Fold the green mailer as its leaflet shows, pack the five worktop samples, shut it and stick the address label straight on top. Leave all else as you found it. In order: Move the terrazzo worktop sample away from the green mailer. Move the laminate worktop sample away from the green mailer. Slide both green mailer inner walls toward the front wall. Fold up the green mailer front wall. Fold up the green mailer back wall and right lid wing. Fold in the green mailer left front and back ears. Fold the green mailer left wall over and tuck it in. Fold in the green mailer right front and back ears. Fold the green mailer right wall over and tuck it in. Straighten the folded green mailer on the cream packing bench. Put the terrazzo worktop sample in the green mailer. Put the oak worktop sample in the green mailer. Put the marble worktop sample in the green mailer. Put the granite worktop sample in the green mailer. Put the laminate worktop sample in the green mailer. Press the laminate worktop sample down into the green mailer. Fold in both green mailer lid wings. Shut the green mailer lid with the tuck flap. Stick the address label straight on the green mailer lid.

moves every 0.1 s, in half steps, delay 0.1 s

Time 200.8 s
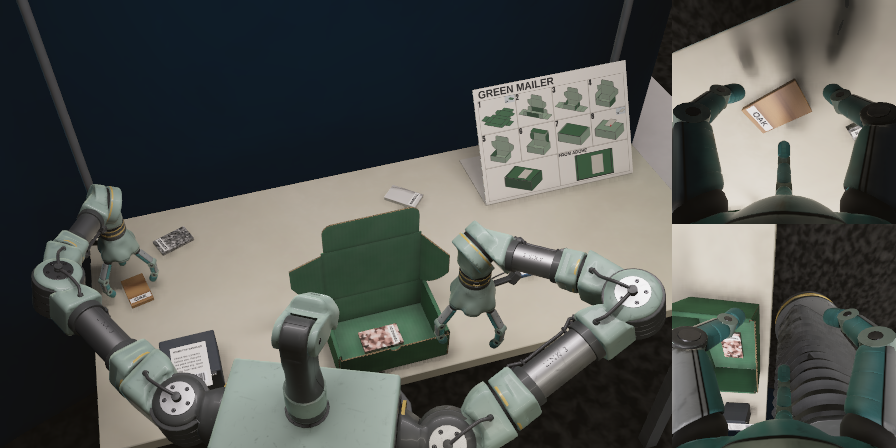C545 R552813486501600500485500401096t500444647i549528646m451528647e607745443 L361846552500600499453500588097t500557647i549472647m451472646e358773483

L505532498
hold
hold
hold
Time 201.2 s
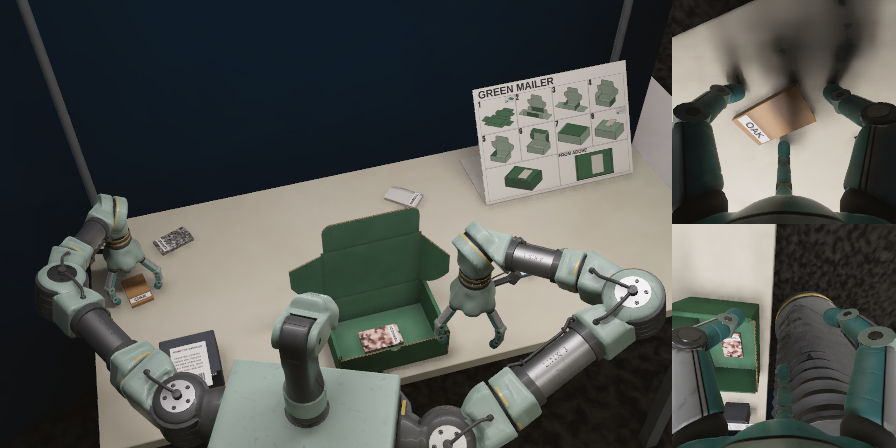C545 R552813486501600500485500401096t500444647i549528646m451528647e607745443 L362849552500600500453500588097t500557647i549472647m451472646e358775483

hold
Lt500491500i493504500m508504500
Lt500487500i490506500m511506500
Li490506500m511506500
Lt500489500i490506500m510506500
Lt500489500i489506500m510506500
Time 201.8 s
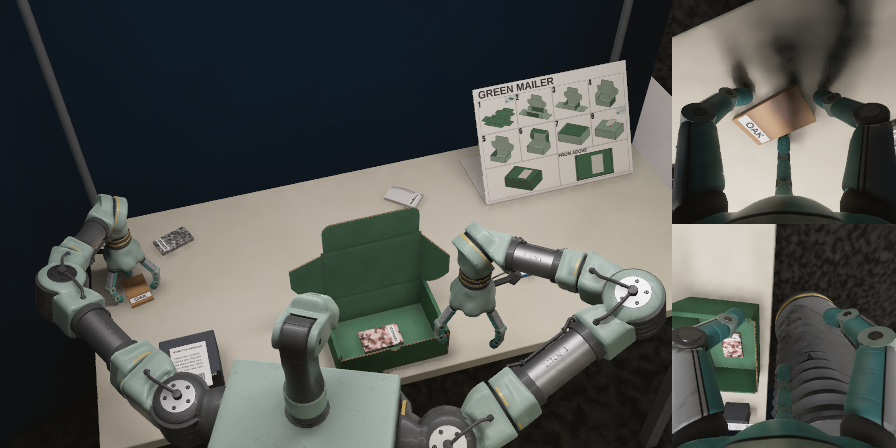C545 R552813486501600500485500401096t500444647i549528646m451528647e607745443 L362849552500600500453500588069t500542647i538478647m464479646e358775483

Lt500498500i497502500m503502500
Lt500494499i492504499m508505499
Lt500492498i489506497m511506497
Li488507497m512507497
Lt500493498
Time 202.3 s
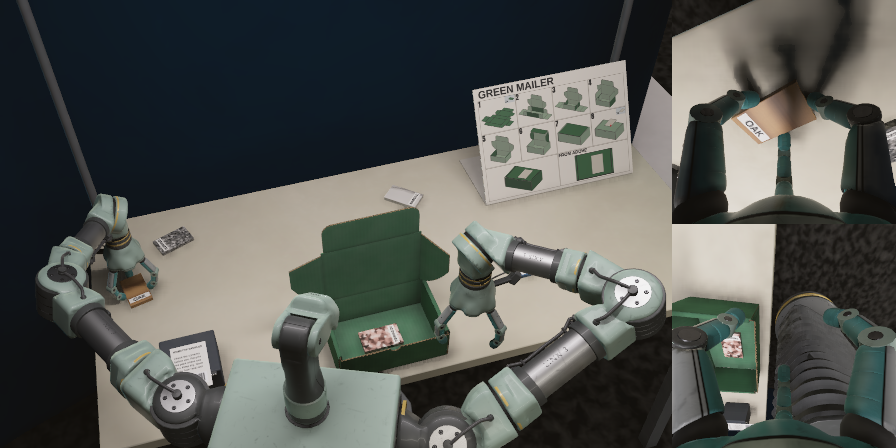C545 R552813486501600500485500401096t500444647i549528646m451528647e607745443 L362849552500600500453500588058t500535646i534482646m468483646e358775483

Li488505497m511504497
Lm511502497
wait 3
Li487504497
Lm512502498
Lt500496499m512501497
hold
Li487504497
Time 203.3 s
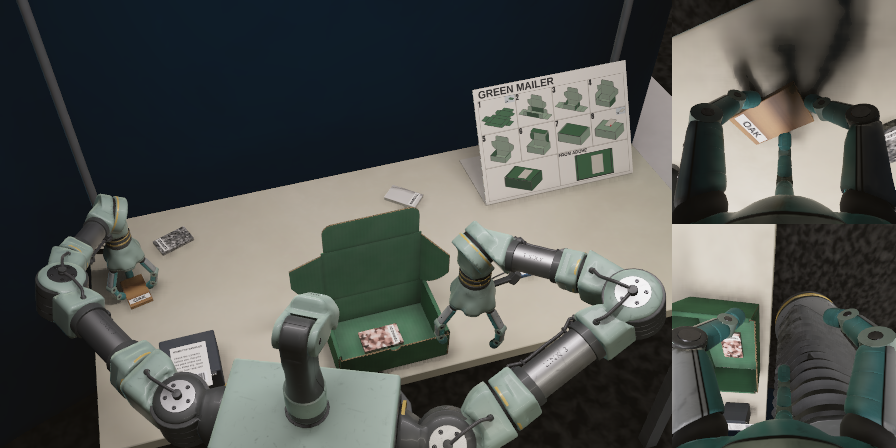C545 R552813486501600500485500401096t500444647i549528646m451528647e607745443 L362849552500600500453500588057t500534646i534482646m468483646e358775483

Li488503497
hold
R508502511503500499500t500506500i495497500m504498500 L501490498t500497499i487503497
R522508533510500498500 L501480498
R541516564517502497500m504497500 L501462498m512502497
R559522590524504496500t500504500i495497500m504497500 L502444496
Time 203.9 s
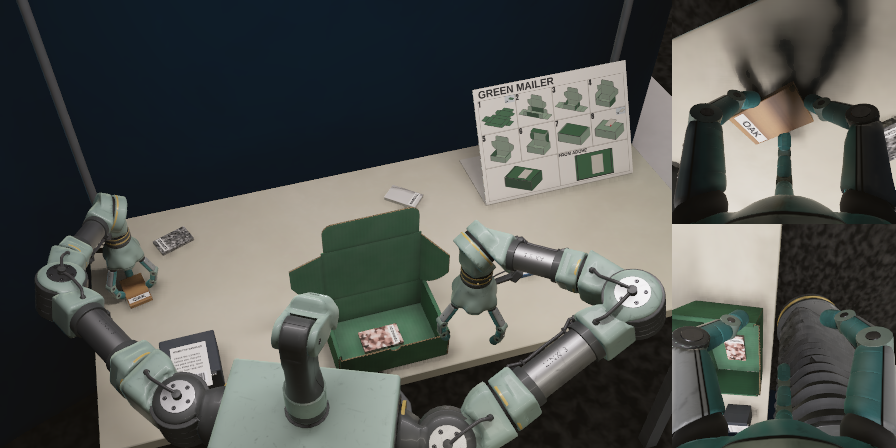C545 R555814491501600505485505401087t500449647i545526646m455526647e608747443 L362847552500600500453500588057t500534645i534481646m468482646e358774483

R570526609529504496500t500504500i496497500m504497500 L504420495
R575528617531504495500t500504500i496497500m504498500 L507400494m513501497
R578530621532502493500t500505500i496497500m504498500 L515380492500498500500t500498500
R578530621532502493500t500505500i496498500m504498500e499530521 L523364489i487503497
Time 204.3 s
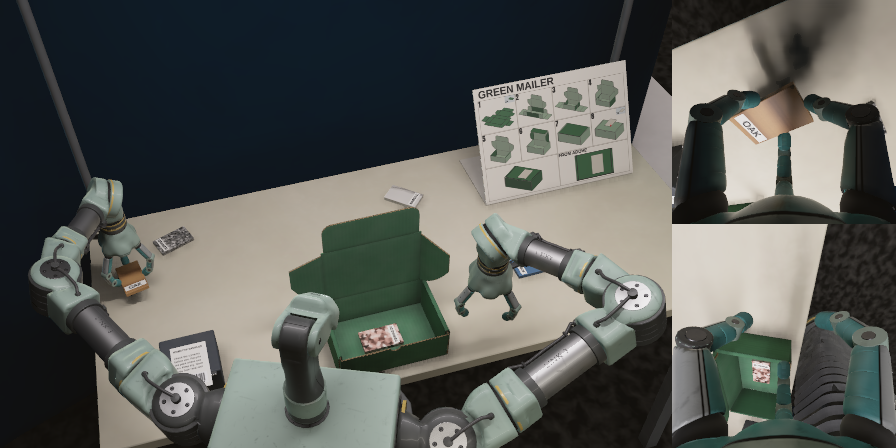C545 R567819511504598521483521404077t500454647i540523646m459524647e609752445 L362832552500600501453499588057t500534645i534481646m468482646e357767481

R578530621532502493500t500505500i495498500m504498500 L531354486500496500500m512501497
R577530623534504494500t500505500i496498500m504498500 L535350483
R577530623534504494500t500505500i496498500m504498500 L543352480498496499500
R577530623534504494500t500505500i496498500m504497500 L553358472498494499500m513502497
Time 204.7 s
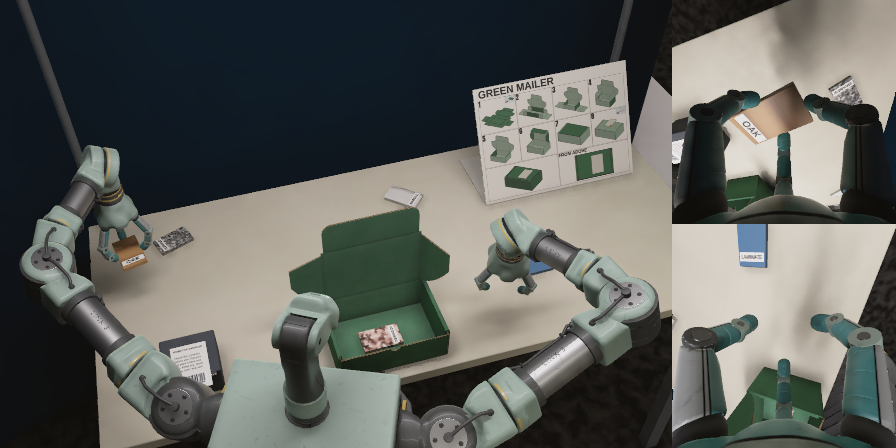C545 R580825533508592538483539410066t500460647i536521646m463521647e609758449 L368807549500600501451499587057t500534646i534481646m468482646e359755479

R576530620534502494500t500505500i496498500m504497500 L571372463498492499500i487502497
R574528619534502494500t500505500i496498500m504497500 L591394448499490502500
R567526607531502495500t500505500i496497500m505498500e479546543 L608424436499488502500t500499499
R554520587526502497500t500505500i496497500m505498500 L622452429500486500500i486503497
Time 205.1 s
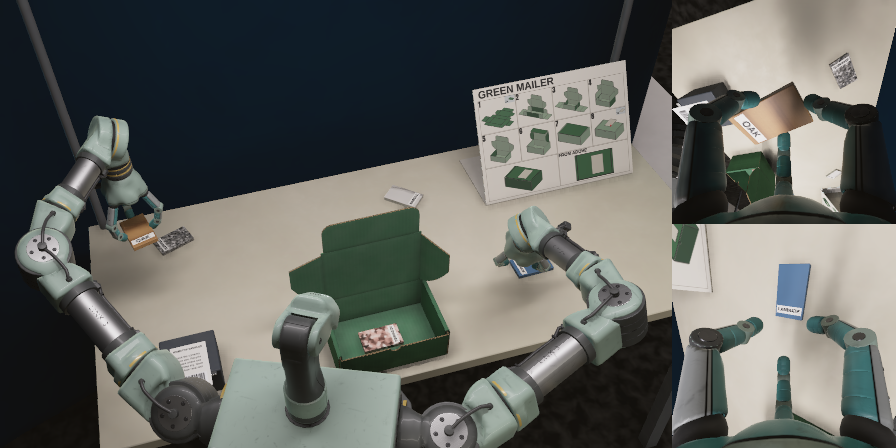C545 R593830554512584554483555418055t500466647i531518647m468518647e606766455 L382788542499600501447499584057t500534646i534481646m468482646e360745476

R536512559519502498500t500505500i496497500m505498500 L626476425498486499500m512501497
Rt500505500i496498500m505497500 L630490422499486497500t500499500i486502497
Rt500505500i496498500m504497500 L633496421498486499500e519492516
R500498500t500505500i496498500m504497500 L634498422498486499500m513502497e528490524
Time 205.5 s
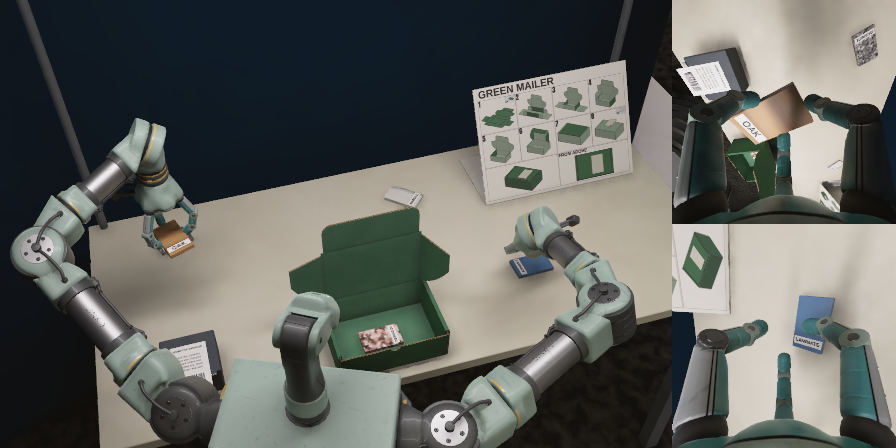C545 R598832562513579560483561423042t500473647i526515646m474515647e605769458 L407785528499600501439499579058t500534646i534480646m468482646e361743476

Rt500505500i496498500m505497500 L635496425499484497500
Rt500505500i496498500 L638496428499484497500
Rt500505500i496498500m505498500 L640492434499484497500m512502497
Rt500505500i496498500m505497500 L643490442499484497500
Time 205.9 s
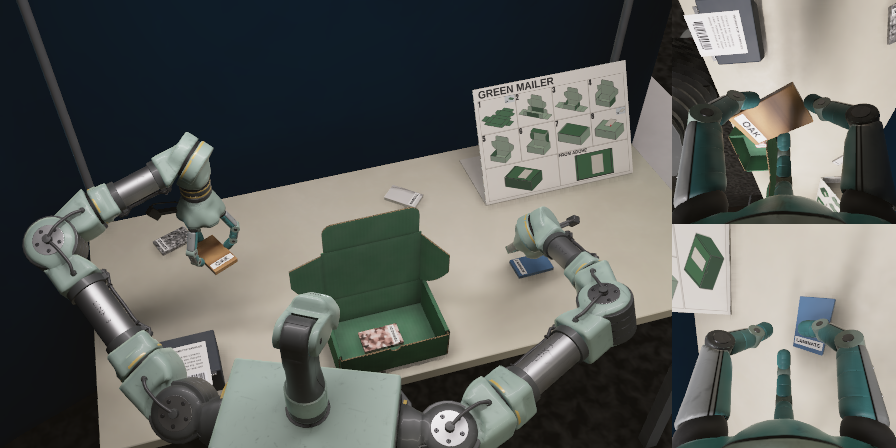C545 R598832562513579560483562423032t500478647i522513646m478513647e605770458 L427785517499600501432499574057t500534646i534480646m468482646e369740482

Rt500505500i496498500m505497500 L644486449499484497500
Rt500505500i496498500m505497500 L646484454499484497500m513502497
Rt500505500i496498500m505497500 L647480457499484497500
Rt500505500i496497500m505497500 L648478459499484497500
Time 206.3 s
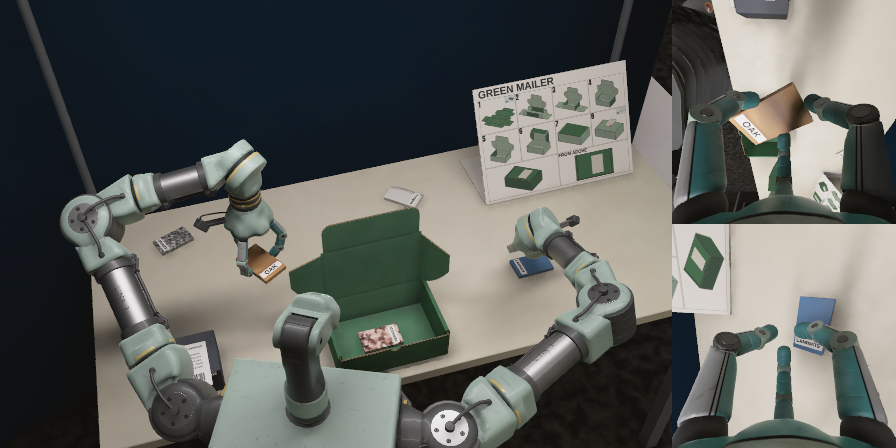C545 R598832562513579560483562423021t500485647i518511647m484509647e605770458 L452782509499600501426499567057t500534646i534480646m468482646e386736492

Rt500505500i496497500m505497500 L647478461499484497500
Rt500505500i496497500m505497500 L646478463498484499500m512502497
Rt500505500i496498500m505497500 L644478462500486500500
Rt500505500i495498500m505497500 L640478462501486498500
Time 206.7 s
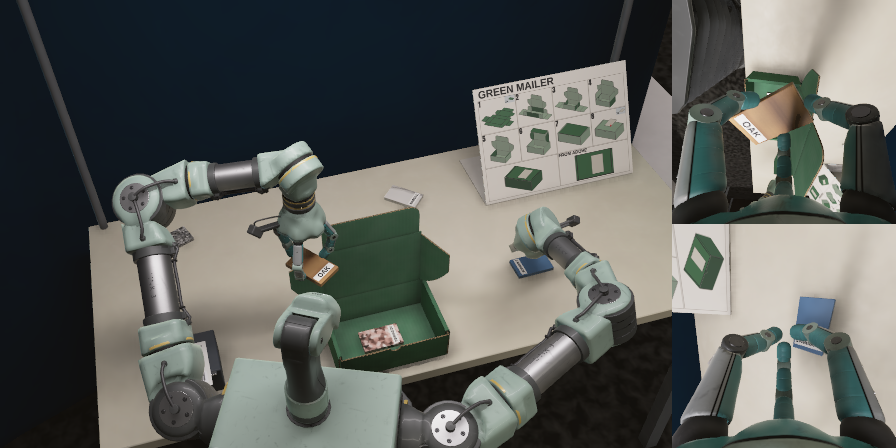C545 R598832562513579560483562423007t500491647i513507647m490506647e605770458 L481778502499600500419499559058t500534646i534480646m468482646e410732497

Rt500505500i495498500m505497500 L625480466501486498500m513502497
Rt500504500i495497500m505497500 L600484472501488498500i486503497
Ri495497500m505497499 L567488481501492498500
Ri495497500 L534492489
